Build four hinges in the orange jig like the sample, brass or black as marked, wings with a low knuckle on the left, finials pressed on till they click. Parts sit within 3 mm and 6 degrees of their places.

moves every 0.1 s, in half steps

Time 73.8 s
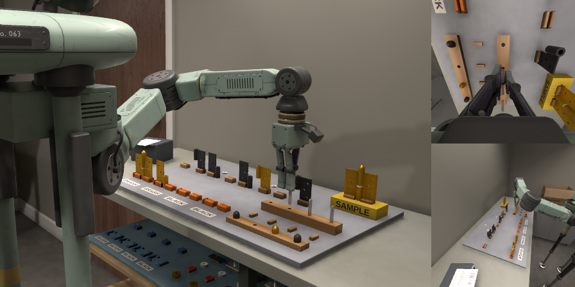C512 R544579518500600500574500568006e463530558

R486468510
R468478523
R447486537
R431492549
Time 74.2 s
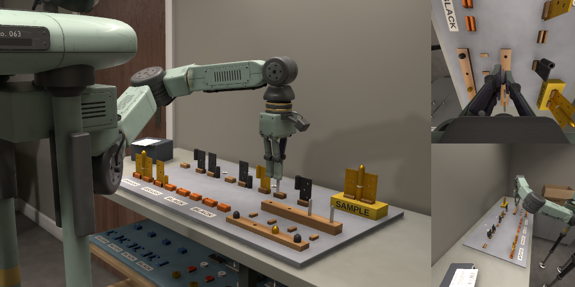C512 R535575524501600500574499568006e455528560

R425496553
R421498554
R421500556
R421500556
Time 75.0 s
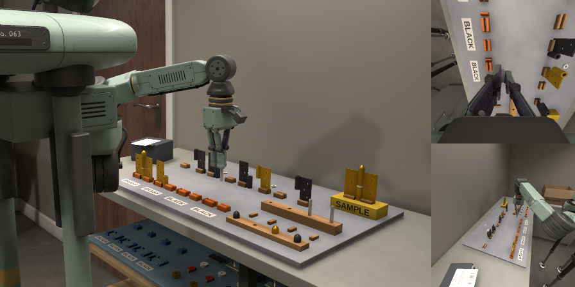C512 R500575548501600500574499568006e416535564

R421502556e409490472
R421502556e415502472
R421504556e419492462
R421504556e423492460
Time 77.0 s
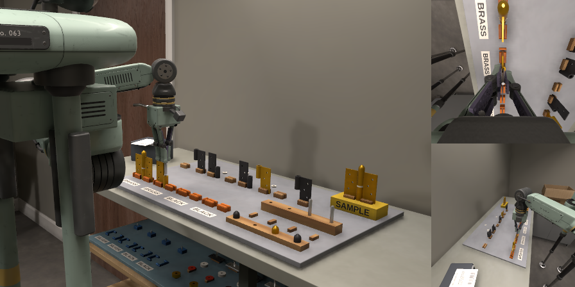C512 R462578574500600500574500568006e378535546

R500508498
R500510500
R500512500
R500512500
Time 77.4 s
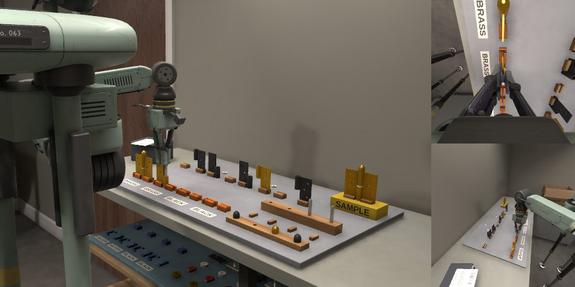C512 R462581574500600500574500568006e378536546

R500512500
R500510502
R500510502
R500510500
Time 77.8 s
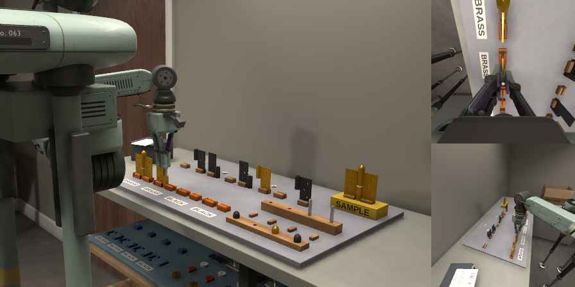C512 R462583574500600500574500568006e378538546

R500512500
R500512500
R500512500
R500510500
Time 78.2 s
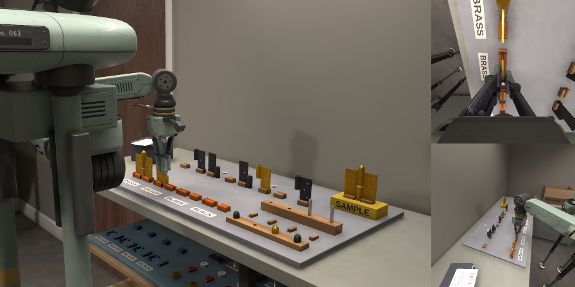C512 R462586574500600500574500568006e377539546

R498510500
R498510500
R500508500
R500504500500500500514
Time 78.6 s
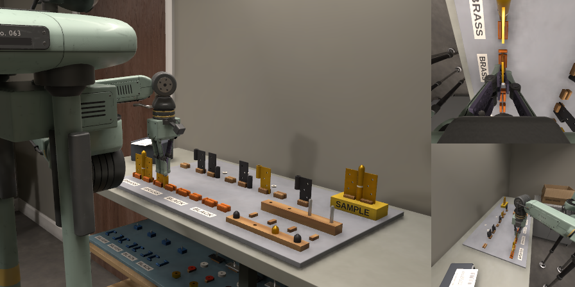C512 R462587574500600500574500568006e377540546

hold
hold
hold
hold
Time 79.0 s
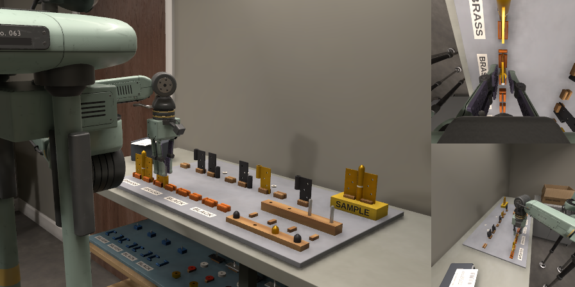C512 R462588574500600500574500568021e377540546

hold
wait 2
R500480500
R500460500500500500506
R500450500
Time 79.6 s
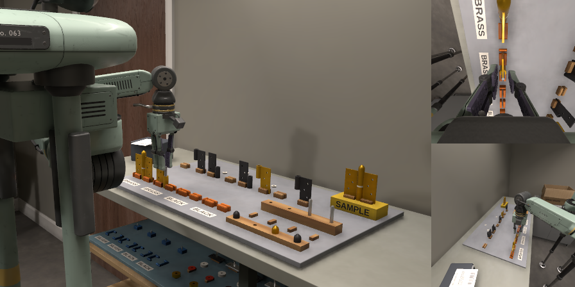C512 R462582574500600500574500568023e377538546

R502450502
R510458510
R524468518
R543478537
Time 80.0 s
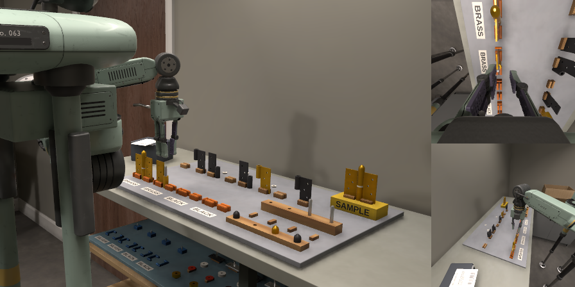C512 R465573577500600500574500568027e381533547

R561484553
R571490561
R577494566
R579498568
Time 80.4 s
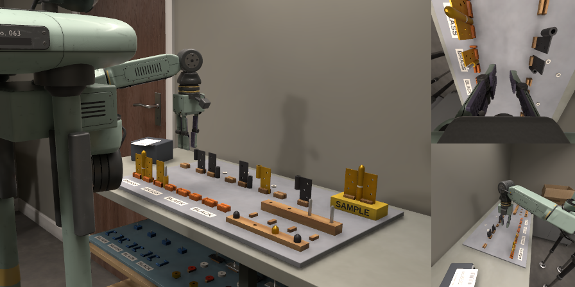C512 R481571591500600499574501568027e398531556

R579502568
R579508566
R577516568
R573528563
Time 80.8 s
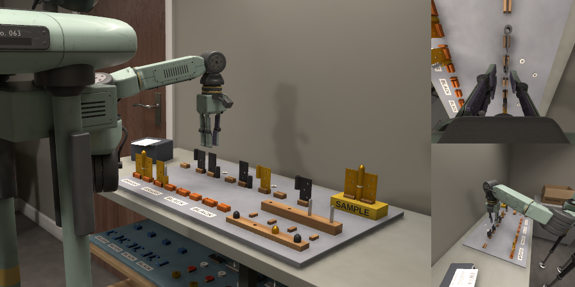C512 R498573606500600499574501568027e418532563

R569542559
R551560545
R531572529
R514576514
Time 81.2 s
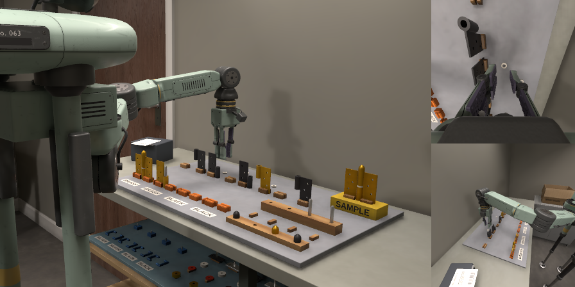C512 R508587614500600499574500568027e432539567

R504570504
R500552500
R498532500
hold
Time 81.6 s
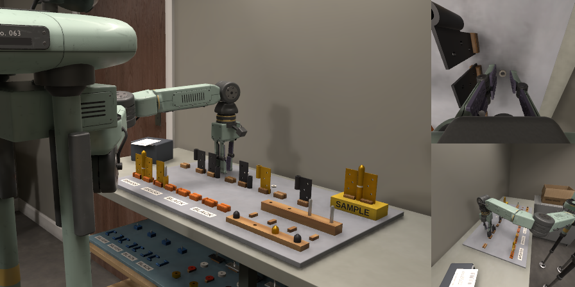C512 R508597614500600500574500568027e431544568

R500504500
hold
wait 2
R500508498
R498514498
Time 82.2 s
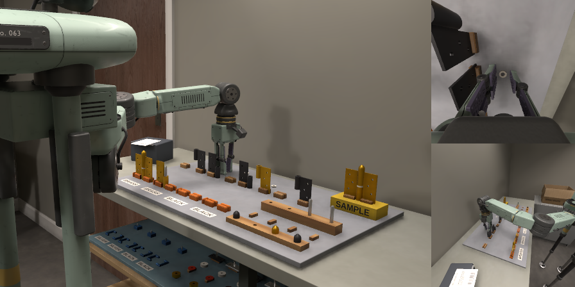C512 R508598614500600500574500568027e430545568

R498510500
hold
R500508500500500500474
hold
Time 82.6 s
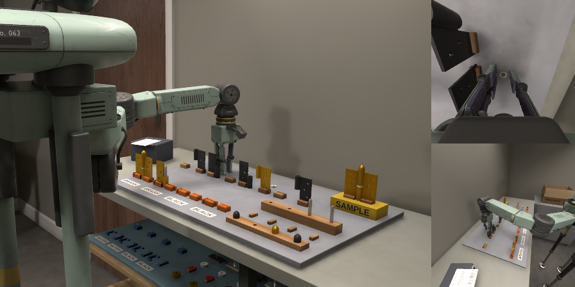C512 R508598614500600500574500568024e430545568

hold
hold
hold
hold
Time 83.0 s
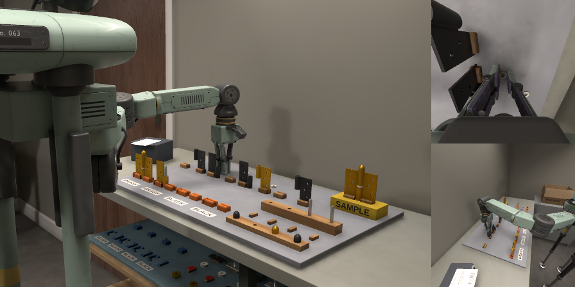C512 R508598614500600500574500568013e430545568

hold
hold
R500502502
R500484502
